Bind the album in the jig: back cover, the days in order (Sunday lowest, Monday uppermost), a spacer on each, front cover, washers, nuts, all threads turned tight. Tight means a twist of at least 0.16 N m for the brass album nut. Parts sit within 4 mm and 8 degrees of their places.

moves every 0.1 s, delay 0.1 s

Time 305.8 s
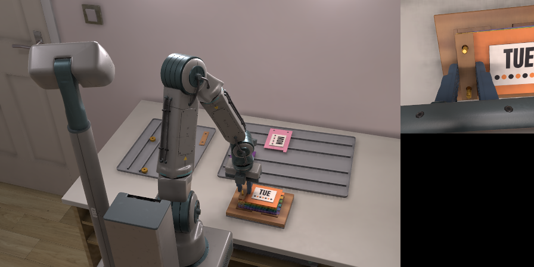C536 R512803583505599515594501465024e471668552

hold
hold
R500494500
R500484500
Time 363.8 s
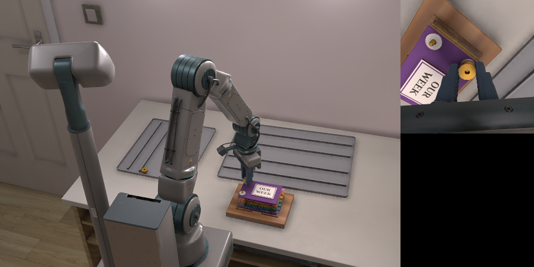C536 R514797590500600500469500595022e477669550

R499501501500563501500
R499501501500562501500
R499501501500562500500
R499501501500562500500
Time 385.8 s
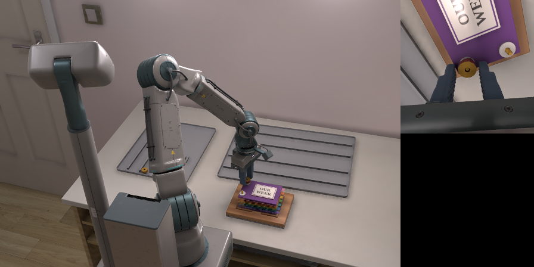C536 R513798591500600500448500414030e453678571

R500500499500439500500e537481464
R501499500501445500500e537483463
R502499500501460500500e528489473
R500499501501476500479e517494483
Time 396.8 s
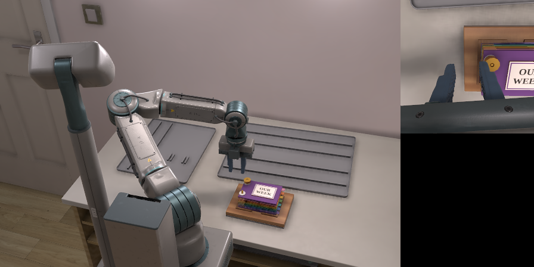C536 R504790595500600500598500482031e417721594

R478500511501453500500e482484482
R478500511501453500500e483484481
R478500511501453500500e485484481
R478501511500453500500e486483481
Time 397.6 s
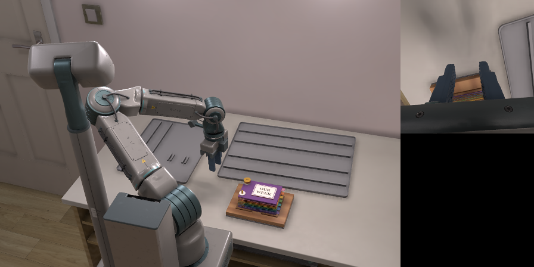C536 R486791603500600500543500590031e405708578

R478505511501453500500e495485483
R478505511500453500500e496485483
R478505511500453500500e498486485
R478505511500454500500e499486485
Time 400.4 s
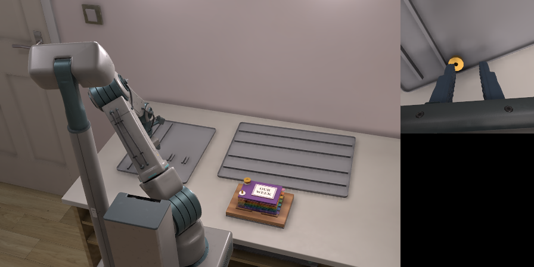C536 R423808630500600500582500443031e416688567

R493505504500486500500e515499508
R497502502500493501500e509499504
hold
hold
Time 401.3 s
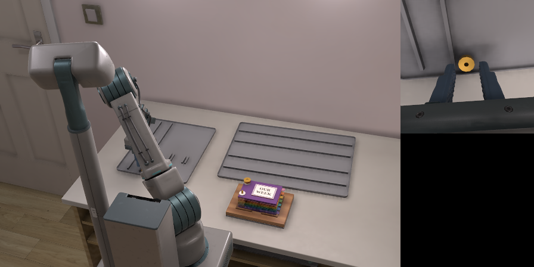C536 R420811631500600500593500464031e421688571

R501508500e506503507
R503504499e507500504
R505502498e508498502
R506500497e509497501
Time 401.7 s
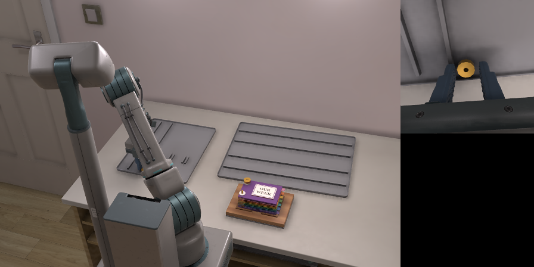C536 R420815631500600500593500464031e423689574

R506500497e509497501
Re508498502
R502502499
R500504500500500499500e505501503
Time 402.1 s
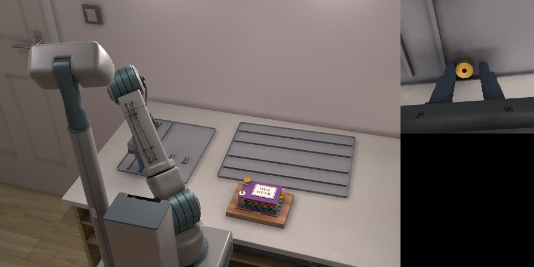C536 R422815631500600500593500464031e427688574

R500505500
hold
R501501500
R500500500500500500487
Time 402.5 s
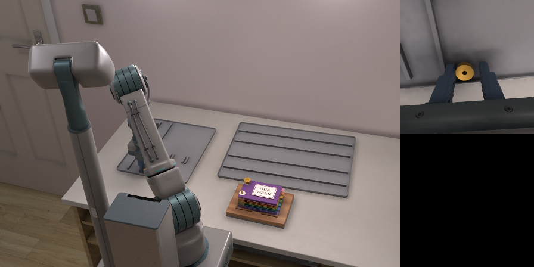C536 R422817631500600500593500464031e428689576

hold
R500500500
hold
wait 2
R501490500
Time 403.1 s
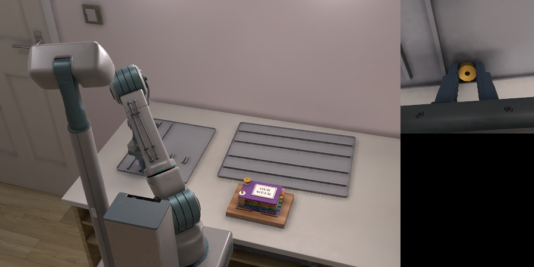C536 R422817631500600500593500464022e428689576

R502479499
R508468494500501500500
R517465487500503500500
R531465478500506500500
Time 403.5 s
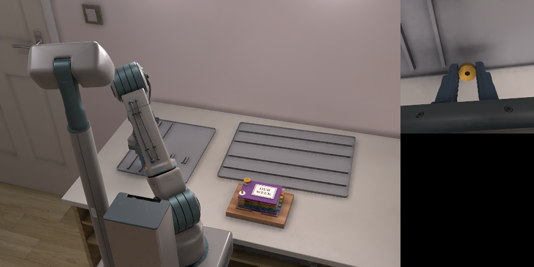C536 R424808629500600500593500463022e430684572

R542467470500508500500
R549469466499510500500e525473464
R551472464499510500500e524476464
R552479463499510500500e524480466
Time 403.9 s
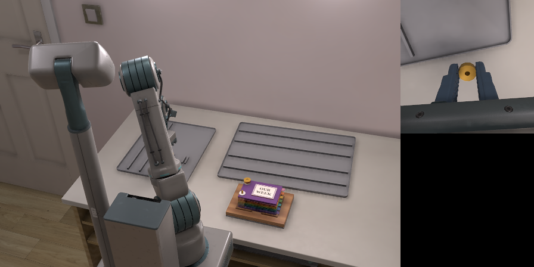C536 R442795619500600501588500452022e440673559

R554485462500510500500e524484469
R556492462500511499500
R556497461499511499500
R556501461499511499500
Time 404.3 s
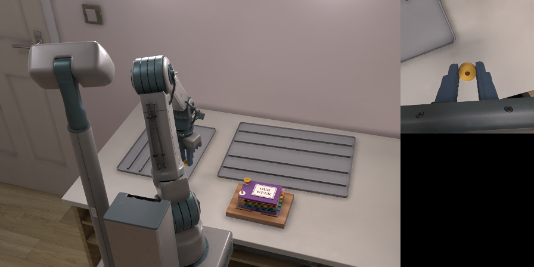C536 R465789605500600501580500440022e451666547

R556502462500510500500
R555502462500510500500
R552503463500510500500
R545505468499509499500
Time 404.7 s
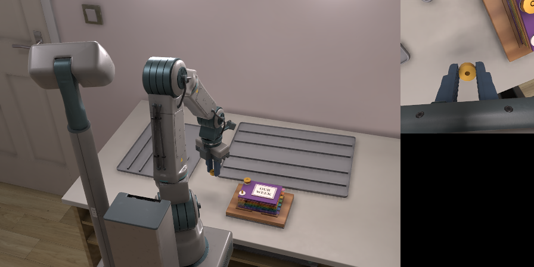C536 R489790591500600500570500429022e460664541

R537506475499507499500
R525506483500505499500
R517504489500503499500
R508502494
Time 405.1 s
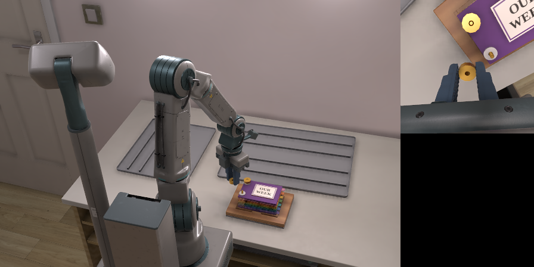C536 R503792583501600500564500423022e464664542

hold
hold
hold
R503501497500505501500e505500498
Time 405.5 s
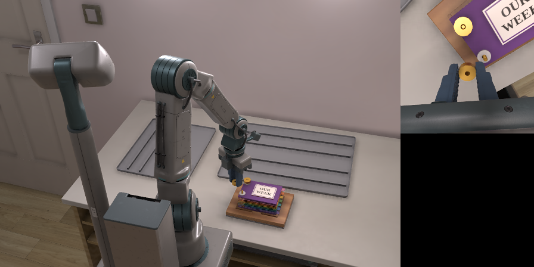C536 R504792582502600500563499423022e466664542

R507502494500510501500
R511503490500514501500
R510503490500514500500
R508503491500512500500
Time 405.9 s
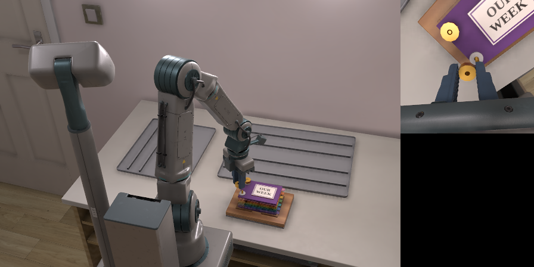C536 R507793579500600500552500415022e468665542

R506502494500508500500
R504503497500505500500
R502504499
R500506500
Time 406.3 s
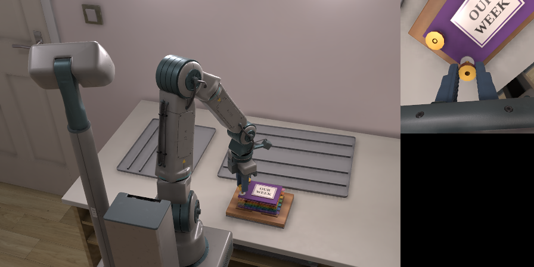C536 R509795577500600500542500409022e469665543

R500506500e506502502
R500506500e507502501
R500506500e507501501
Re504501502
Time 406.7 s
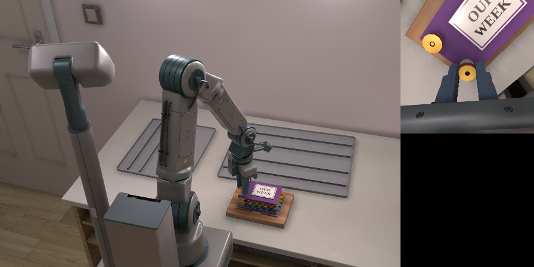C536 R510797577500600500543500410022e471666544

hold
hold
R500501500500524500500
R500501499500548500500
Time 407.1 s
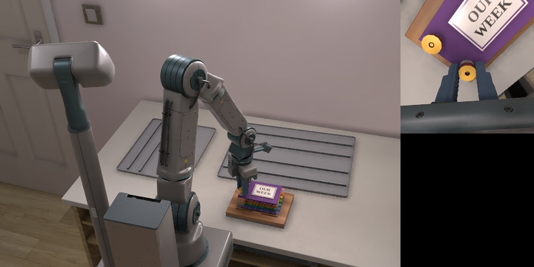C536 R509798577500600500541500409022e471666545

R499501499500562500500
R499501499500563500500e490502510
R499501499500564500500
R498501500499564500500
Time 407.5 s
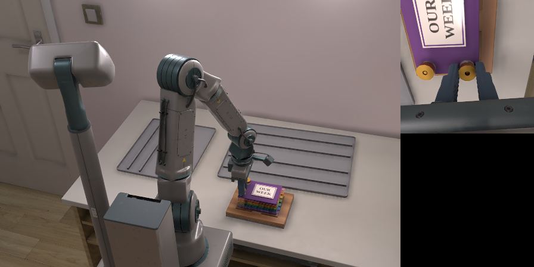C536 R510798577500600500461500408022e469666547

R498501500499564501500e488504513
R498501500499563501500
R498501501499563501500
R498501501499563500500e485506518
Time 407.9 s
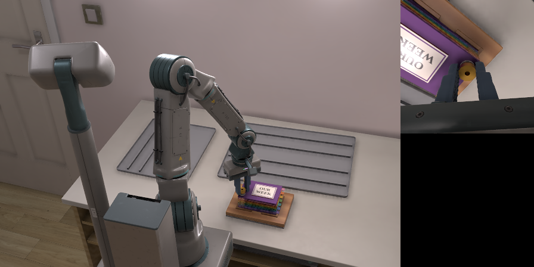C536 R509798576500600500404500471022e464668551

R498501501500564500500
R498502501500564500500e481510522
R499502502500563501500
R499502502499563501500
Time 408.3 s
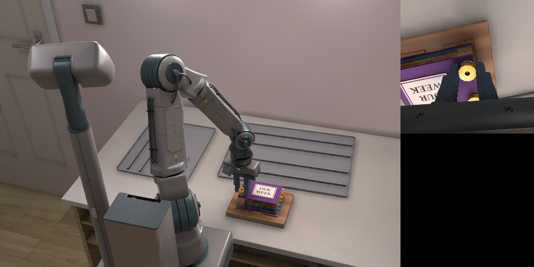C536 R509798576500600500417500555022e457670557

R499502502499563501500e478517528
R499502502499564500500
R499502503499564500500
R500502503500563500500e479524530
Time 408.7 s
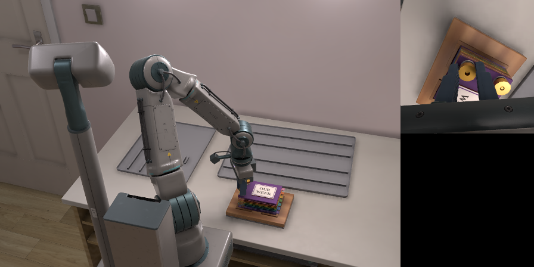C536 R509797577500600500489500599022e447676567

R500502502500563501500
R501502502500563500500
R501502502499564500500e482529527
R501502502499564500500
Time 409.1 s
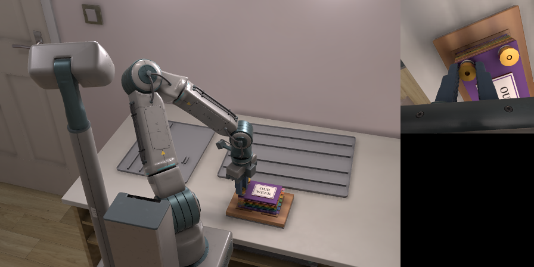C536 R509798577500600500569500573022e439685577

R501502502499563501500e486532526
R501502502500563501500
R501502501500563500500
R501502501499564500500e490530519
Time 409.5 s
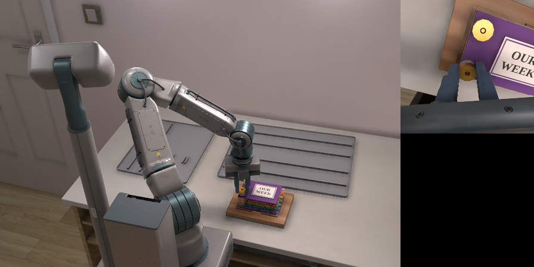C536 R509798577500600500600500494022e432697586

R501502501499564501500
R501502501499563501500e493530518
R500501501500563500500
R500501501500561500500
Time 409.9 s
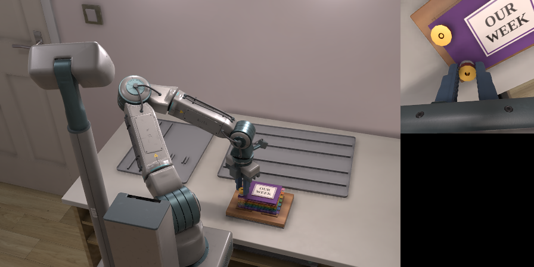C536 R509798577500600500560500420022e428708592

R500501501500547500500e496521510
R500502501500532501500
R500502501500523501500
R500501501500522501500
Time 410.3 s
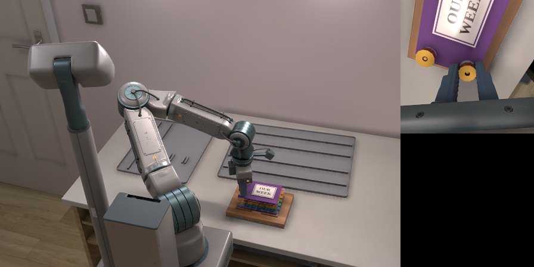C536 R510798577500600500504500400022e426716596

R500501501500521500500e498513505
R500501502500520500510e496536513
R500501502500513500509e495539514
R500501501500501500500
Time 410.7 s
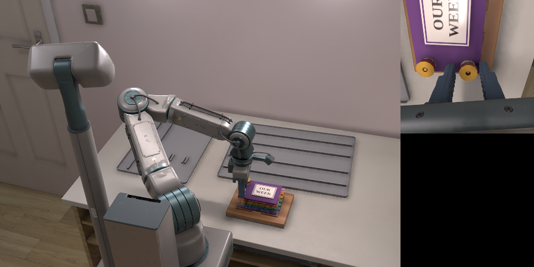C536 R509798577500600500476500403032e425723599

R500500499501477500500
R500499499501454500500e501483495
R500499501500441500500
R500500501500439499500
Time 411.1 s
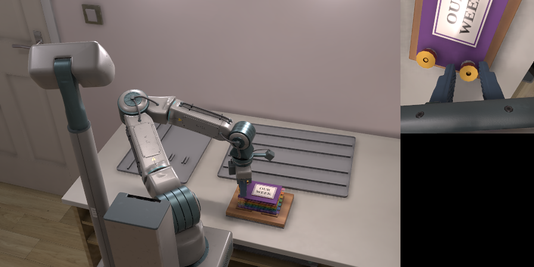C536 R509798577500600500516500401031e425725600

R500500501501439499500e501478491
R499500500501438499500
R499500500500438500500
R499500500500438500500e504476488
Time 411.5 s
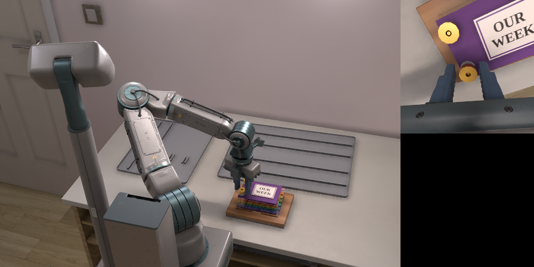C536 R509798577500600500585500447031e426716596

R500500500501438500500
R499500500501438499500e505476487
R499499500501439499500
R499500500500439500500
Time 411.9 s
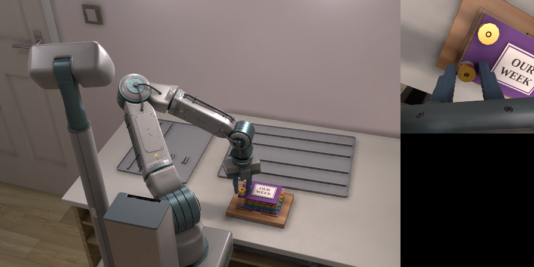C536 R509798577500600500596500529031e429706591

R499500500500438500500e510474482
R500500499501438500500
R499500499501438500500e512474480
R500500499501439500500
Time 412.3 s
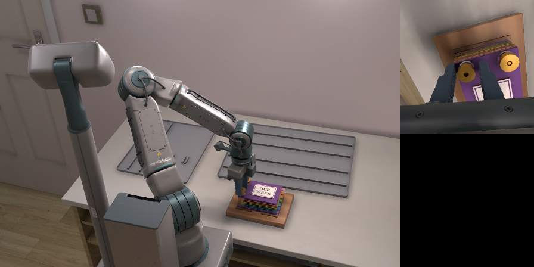C536 R509798577500600500541500591031e433695584

R500500499501438499500e514475478
R500499499501438499500
R500499499500438499500
R500500500500439500500e520477474
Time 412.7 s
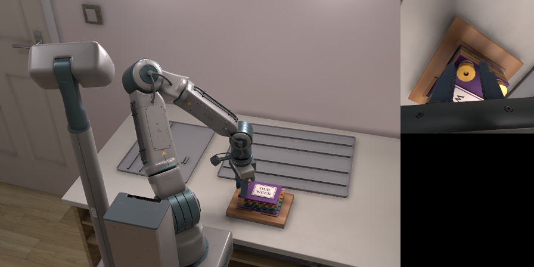C536 R509798577500600500458500591031e440684576

R500500500500439500500
R500500499501439500500e521481475
R501499499501438500500
R501500499501438500500
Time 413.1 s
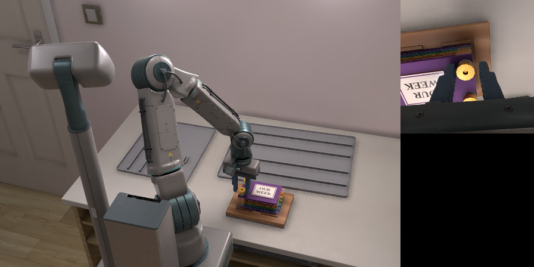C536 R509798577500600500404500528031e449675566

R501500500501439499500e519488478
R500500500501439499500
R500500500500439500500
R500500500500438500500
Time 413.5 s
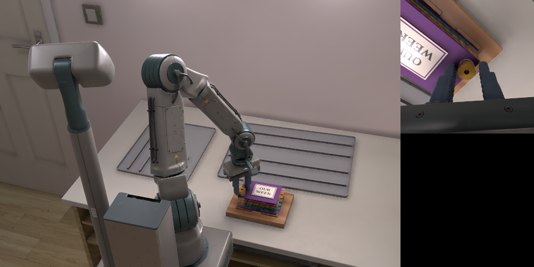C536 R509798577500600500416500446031e458670557

R501500500500438500500e513494485
R500499500501439500500
R500499500501439500500
R501500499501441500500
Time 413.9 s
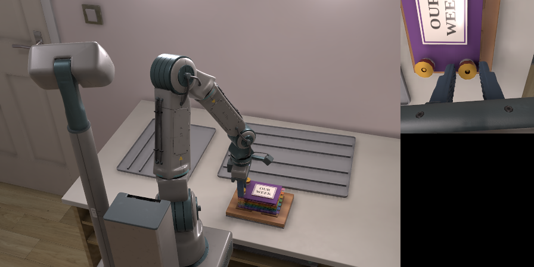C536 R509798577500600500486500401031e464668551

R500500499500454500500e512497488
R500500500500471500479
R500499500500486500500
R500500500
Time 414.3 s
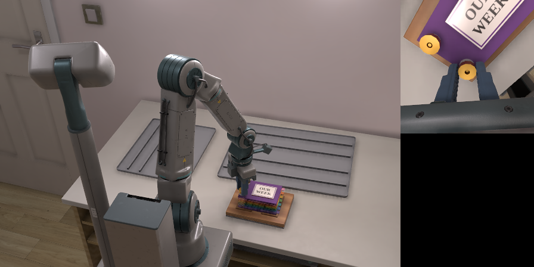C536 R509798577500600500541500409022e469666547

hold
hold
hold
R500500500500525500500e503499497
R500500500500549500500
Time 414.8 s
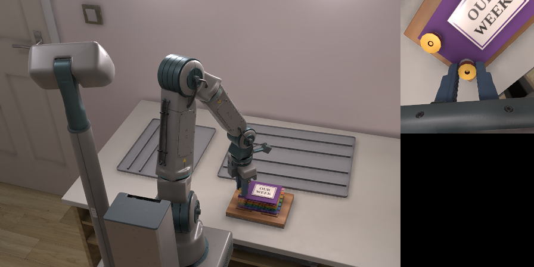C536 R509798577500600500542500409022e469666546

R500500500500562500500
R499500501499562500500
R499500501499563500500e489503512
R500500501499563500500
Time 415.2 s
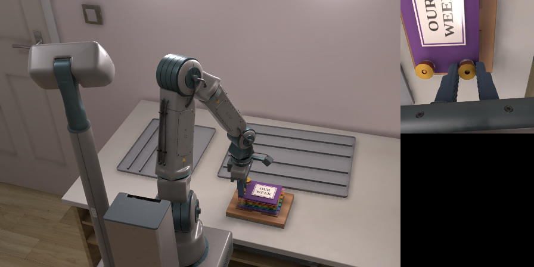C536 R509798577500600500460500408022e469666547

R500501500499563500500
R500501500499563500500e488505514
R500501501499563500500
R499501501499563501500e484507519
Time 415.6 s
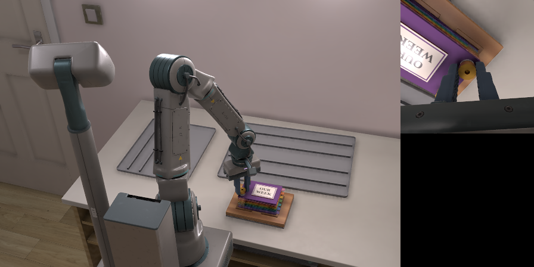C536 R509798577501600500404500472022e463668552

R500501501500563501500
R500501501500563500500e483509521
R500501501500563500500
R500501501499563500500e480514525
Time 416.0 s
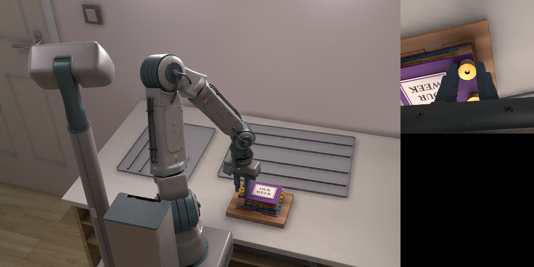C536 R509798577500600500417500556022e457671558

R500501501500563501500e479517527
R500501501500562501500
R500501501499562500500
R500501501499563500500e478524528
